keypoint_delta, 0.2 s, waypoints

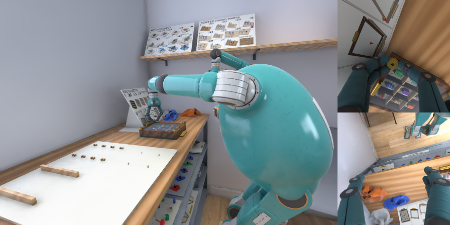R 323 54 1184, 0 100 0, -52 0 -86, 126, tips 0 -75 146, 12 74 147, -12 74 147. L -101 238 1093, 0 100 1, 99 0 13, 16, tips 0 17 145, 12 -17 146, -12 -16 146. Base. Camera 299, -1 17 98, 100 3 0

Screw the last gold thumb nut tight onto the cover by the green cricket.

R500500500 L500500499484500488516500512t500487495i500509497m500509497 B500500500
